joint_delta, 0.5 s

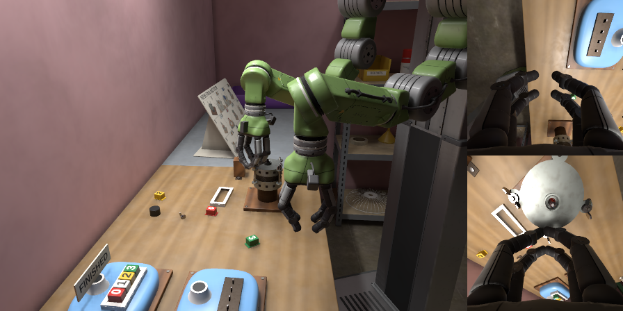R joints -22 3 33 77 129 137 28, 505 -25 147, 8 6 -100, -53 85 0, 0, tips 17 -7 145, 18 4 145, -18 4 144, -18 -4 145. L joints 20 -9 70 44 131 133 -90, 501 348 176, 0 0 -100, 93 -36 0, 20, tips 18 18 147, 18 -18 147, -18 -18 147, -18 18 147. Torso joints 809. Base. Camera 768 906 563, -20 -91 -37, -97 23 -4

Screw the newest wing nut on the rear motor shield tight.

R489517470520463514745500t502537470i499452450m500452451r500549450 L500502498499501499501499t500500500i500500500m500500500r500500500 B500500500
